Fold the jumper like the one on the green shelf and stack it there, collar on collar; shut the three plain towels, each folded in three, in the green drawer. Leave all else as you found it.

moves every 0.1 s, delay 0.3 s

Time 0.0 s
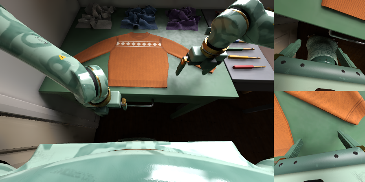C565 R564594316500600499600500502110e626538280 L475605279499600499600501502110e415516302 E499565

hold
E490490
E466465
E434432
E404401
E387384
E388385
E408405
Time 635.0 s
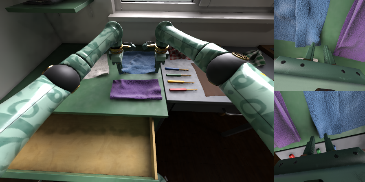C552 R534601374500600504502496600029e567545307 L476601373500600504498504400027e446554305 E500552

R499508502 L499508500
R500509501 L499509500
R500508500 L500509499
R500507500 L500507499
R500505500 L500505500
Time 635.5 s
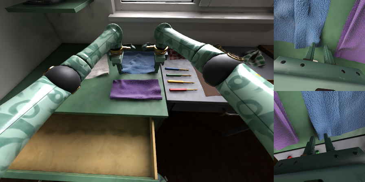C552 R533604375500600504502496600029e563546307 L476604373501600504498504400027e446555305 E500552

hold
L500500499
R500499499
hold
hold
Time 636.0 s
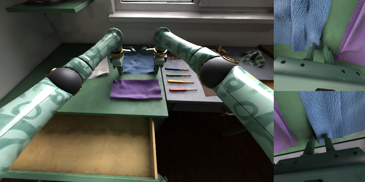C552 R533607376500600504502496600029e562548307 L476607373501600504498504400027e447556305 E500552

R500500500 L500500499
R500501500 L500502499
R500502499 L500503500
R500502499 L500502500
R500502500 L500501500
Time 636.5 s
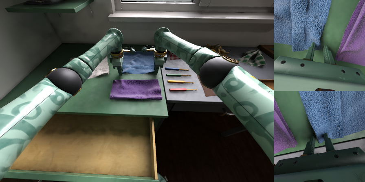C552 R533607376500600505502495600029e562548307 L476608373501600505498505400027e446556305 E500552

R500502500 L500502499
R500502499 L500502499
R500503499 L500503500
hold
hold
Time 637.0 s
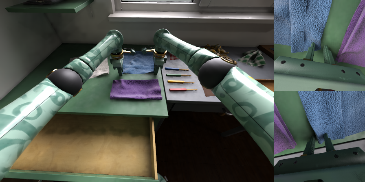C552 R534609376500600505502495600029e562548307 L476609373501600505498505400027e447557305 E500552

hold
R500502500499500500496 L500503499499500500497
L500503500
R500502500500500500497
R500503501 L500502501
R500502501500500500497 L500502501500500500495
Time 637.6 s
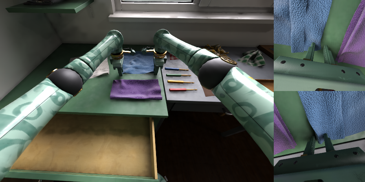C552 R533609376500600505502495600025e561548307 L476609374501600505498505400024e447557305 E500552

R500502501
R500502501499500500496 L500503501500500500497
hold
R500503501500500500496 L500502501499500500497
R500502501 L500503501
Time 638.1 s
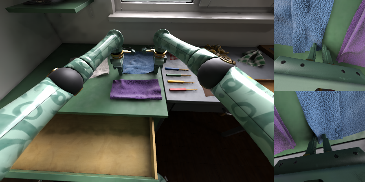C552 R533609377500600505502495600016e560548307 L476609374501600505498505400016e448556305 E500552

R500502501500500500493 L500503501500500500494
R500502502499500500493 L500503502500500500494
R500503502 L500503502500500500495
hold
hold
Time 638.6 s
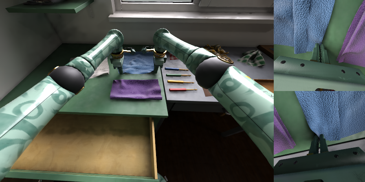C552 R533608377500600505503495600006e559548307 L476609375501600505498505400004e449555305 E500552

R500503501500500500490
hold
hold
R500504498 L500500500
R500503498 L499497500
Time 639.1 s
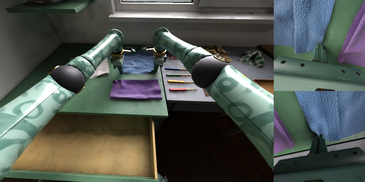C552 R533608378500600505502495600003e555547307 L476609375501600505498505400000e450554305 E500552

R500503497499500501500 L500494499499500501500
R500502496 L500491497499500501514
R501501497499499501500 L502490496
R500501498 L502491495500500500522
R500501498 L503491494
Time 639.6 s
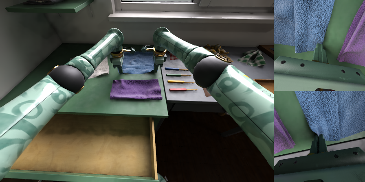C552 R533607377500600505502495600003e558547307 L476607375500600504498504400000e450554305 E500552

R500501498 L504492493500500500506
L504494494
L503496495
L502498497
hold
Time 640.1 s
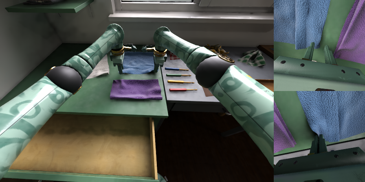C552 R533607377500600504501496600003e559547307 L478603372500600504498504400031e447555305 E500552

hold
hold
L501499499503500500500
L502500499506500500497
L503501499509499500500
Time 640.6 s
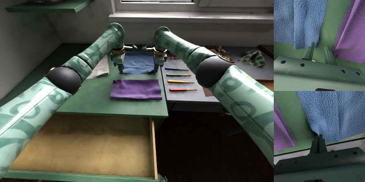C552 R533607377500600504501496600003e559547307 L479602371500600504498504400031e446555305 E500552

L503502499511499499500
L503502499512500499500
L503502500512500499500
L504503501512500499500
L503504502513500500500
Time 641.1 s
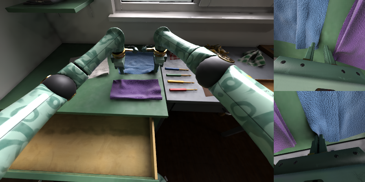C552 R533607377500600504501496600003e559547307 L480602371500598519498519402028e440561303 E500552

L502505503513500500500
L501505503512500500500
L500504504510500500500
L501503505508500499500
L501502506505500499500
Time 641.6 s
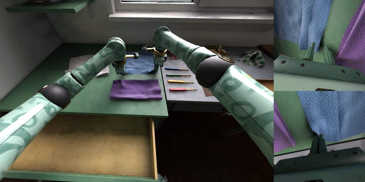C552 R533607377500600504501496600003e559547307 L482605372501591541498541409028e432569299 E500552

L500501508502500500500
L500500509
L501499507
L501499504
hold
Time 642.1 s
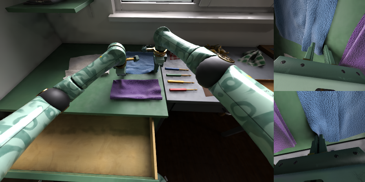C552 R533607377500600504501496600003e559547307 L482606375501587550498550413028e431572298 E500552

hold
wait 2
L500500500497500500500
L500501500494500500500
L500501500490500500500
L500501500487500501500
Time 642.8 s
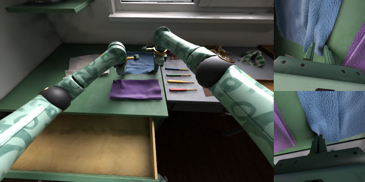C552 R533607377500600504501496600003e559547307 L482606377501587550498550413028e432571298 E500552

L501501500486500501500
L501501500486500500500
L500501500486500500500
L501501500487501501500
L501501500489501501500
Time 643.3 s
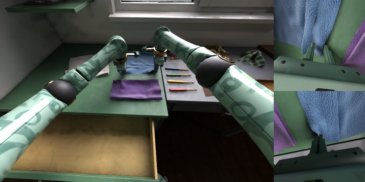C552 R533607377500600504501496600003e559547307 L482607377500595530498530405028e442563303 E500552

L501501499492500500500
hold
L500500499499500500500
hold
hold
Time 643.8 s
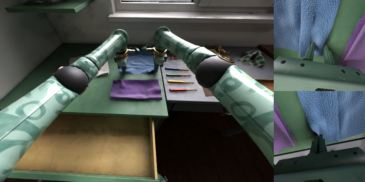C552 R533607377500600504501496600003e559547307 L482608377500599511498511401028e454554305 E500552

hold
hold
L500501500
L500502500
L500502500
L500502500
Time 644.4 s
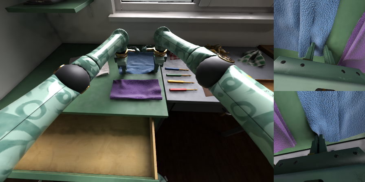C552 R533607377500600504501496600003e559547307 L482608377500599510498510401028e455553305 E500552

L500503500
hold
L500502500
hold
hold
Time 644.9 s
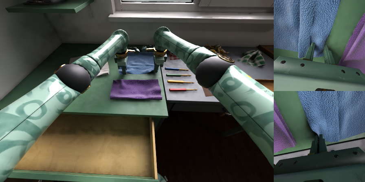C552 R533607377500600504501496600003e559547307 L482608378500599510498510401028e455553305 E500552

L500502500500500500497
hold
L500503500500500500497
L500503501
L500503501500500500496
hold
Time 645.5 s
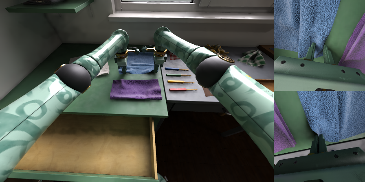C552 R533607377500600504501496600003e559547307 L482608378500599510498510401022e456552305 E500552

L500502500500499500496
hold
L500503501500500500496
hold
L499503501500500500493
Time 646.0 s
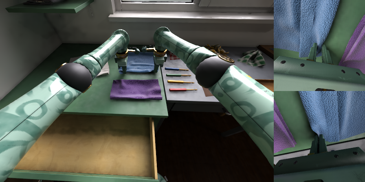C552 R533607377500600504501496600003e559547307 L482608378500599510498510401016e457551305 E500552

L499503501500500499493
L500502501
L500503501500500500500
hold
hold
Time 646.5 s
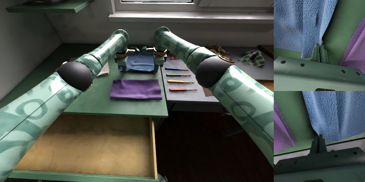C552 R533607377500600504501496600003e559547307 L482609379500599510498510401005e458550305 E500552

hold
hold
R500495499503501500500 L500497500501500500500
R500487499506501500500 L499490498503500500500
R501478498508500500500 L498479497505500500500
R500470498509500500500 L498471497506500499500
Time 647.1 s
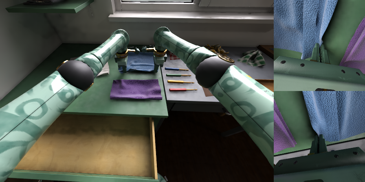C552 R533607377500600505502495600003e559547307 L482608379500599510498510401004e459549305 E500552

R501468498508501500500 L499468498506500499500
R501468500506501500500 L499469499505500499500
R500468500505500501500 L499468500505500499500
R500467500505499501500 L499467500505500499500
R501466500506500500500 L499466500505500500500
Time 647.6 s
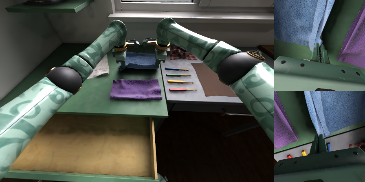C552 R534593376500598520503480598003e575544306 L482596378501598520498520402004e447555305 E500552

R501467500506500500500 L499467500505499500500
R500467500505500500500e506482498 L500466500505500500500
R501467500505500500500e505481498 L500466499505500499500
R500467500505500500500 L499467499505500499500
R500467500505500500500 L499467499505500499500
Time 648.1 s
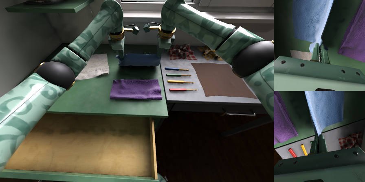C552 R534576377499596529503471596003e580537306 L481579378502596529499529404004e443551306 E500552

R500467499505500500500 L500467500505500500500
R500466499505500501500 L500467499505500500500
R501466499505500500500 L500467498504500500500
R500467499504501500500 L499467498504499499500
R500467498504501500500 L500467499505500499500
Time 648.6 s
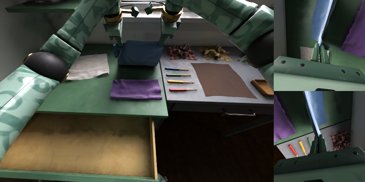C552 R534559377499593538503462593003e582528305 L482561378503592538499538408004e441544307 E500552

R500467498505500500500 L500467499505500500500
R501467498505500500500 L500466498505500500500
R501468498505500500500 L500468498504500500500
R500473498504500500500 L499474498503500499500
R500482498503500500500 L499481498503500500500
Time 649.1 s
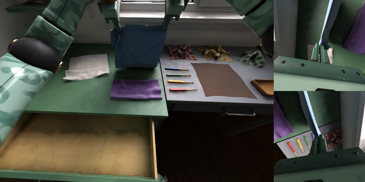C552 R534541377498589545504455589002e582519303 L481543378504589546499546411004e441536307 E500552

R500490499 L499490499
hold
R500499500 L500499500
hold
hold
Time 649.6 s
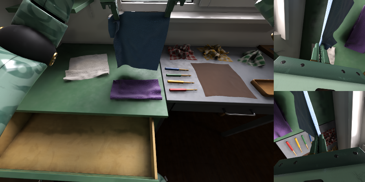C552 R534531376498587550504450587002e581514302 L481533377504587550499550413004e441529307 E500552

hold
hold
hold
hold
hold
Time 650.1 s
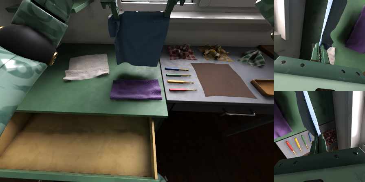C552 R534531376498587550504450587002e581514302 L482533378504587550500550413004e442529307 E500552

hold
hold
hold
hold
hold
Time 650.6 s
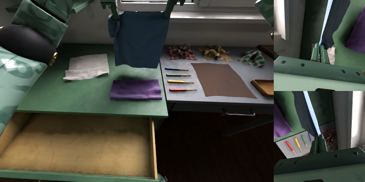C552 R534531376498587550504450587002e581514302 L481533378504587550500550413004e441529307 E500552

hold
hold
hold
hold
hold
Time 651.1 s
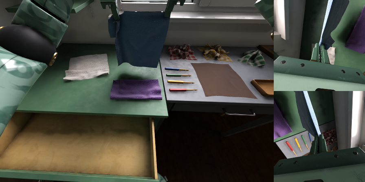C552 R534531376498587550504450587002e581514302 L481533378504587550500550413004e441529307 E500552

hold
hold
hold
hold
hold
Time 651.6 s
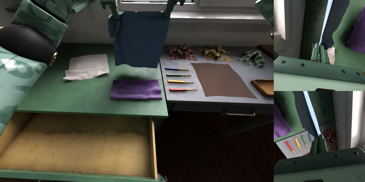C552 R534531376498587550504450587002e581514302 L481533378504587550500550413004e441529307 E500552

hold
hold
hold
hold
hold
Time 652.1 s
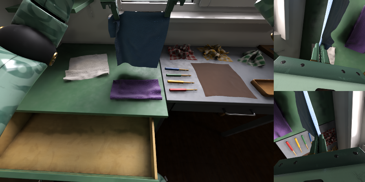C552 R534531376498587550504450587002e581514302 L481533378504587550500550413004e441529307 E500552

hold
hold
hold
hold
hold
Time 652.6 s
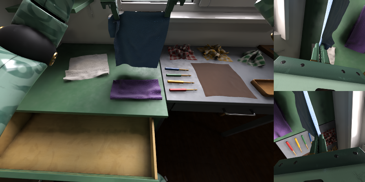C552 R534531376498587550504450587002e581514302 L481533378504587550500550413004e441529307 E500552

hold
hold
hold
hold
hold
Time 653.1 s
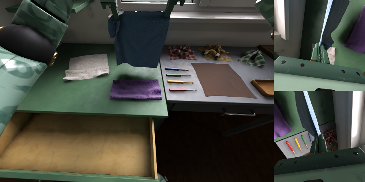C552 R534531376498587550504450587002e581514302 L481533378504587550500550413004e441529307 E500552

hold
hold
hold
B495501500
B486504499
B475507499
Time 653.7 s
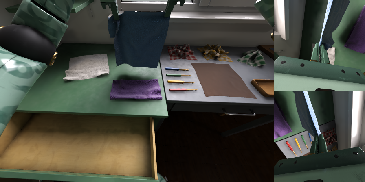C552 R534531376498587550504450587002e581514302 L481533378504587550500550413004e441529307 E500552

B465510498
B455512498
B448513497
B442515497
B438516497
